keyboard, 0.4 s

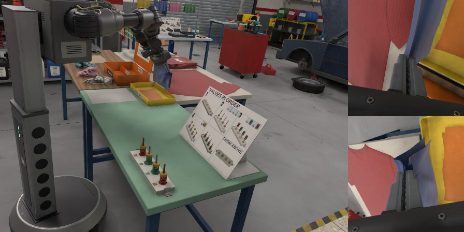R 10 478 1786, 47 85 25, -75 53 -40, 2. L -83 478 1962, 47 85 25, -75 53 -40, 3. Base. Camera 697, 4 41 91, 99 -11 0

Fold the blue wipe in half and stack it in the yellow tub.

R> x1
